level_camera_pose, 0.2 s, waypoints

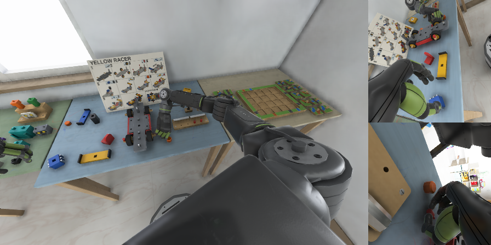R -127 579 368, -47 87 -16, 34 1 -94, 2, tips 18 34 106, 18 58 107, 6 44 66, -10 41 59, -21 40 53. L -555 404 144, -1 100 0, -73 -1 -69, 45, tips 15 -17 124, 23 -77 126, 6 -77 125, -10 -40 66, -21 -39 59. Base. Camera 583, 0 78 62, 100 0 0
R468645342453587484534501406002t500500500i500500500m500500500r500500500l500500500 L361601286499600500427499431045t500500500i500500500m500500500r500500500l500500500 B500500500

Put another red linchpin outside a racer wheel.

R468615342452586484534501406000t500502499i501497498m500501502r500501501l501499501 Lt500500501i500501500l501500500
